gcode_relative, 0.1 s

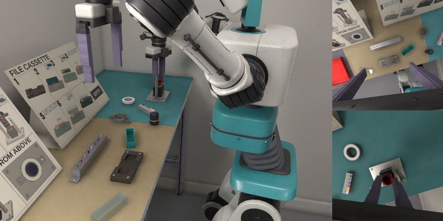R 463 -275 943, 0 0 -100, -32 -95 0, 31. L 399 268 1169, 0 0 -100, 0 -100 0, 128. Base. Camera 0 879 1404, 31 -84 -44, -94 -35 2

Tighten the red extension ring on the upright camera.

T1 G91 G1 X-0.3 Y-0.3 Z-0.1 A0.2 B0.1 C-11.3 S0.0
